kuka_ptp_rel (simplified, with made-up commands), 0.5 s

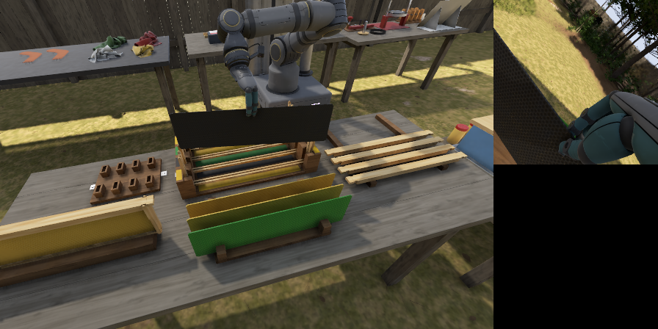R joints -19 57 -97 104 102 87 -87, 456 -251 302, 14 3 -99, 99 -1 14, 0, tips 14 34 105, 17 46 105, 3 43 105. Torso joints 577. Base. Camera 971 -385 613, -71 16 -69, 25 97 -3

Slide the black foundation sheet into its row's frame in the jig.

PTP_REL {A1 0.17, A2 -3.07, A3 -6.10, A4 10.19, A5 -5.51, A6 6.36, A7 -9.72}
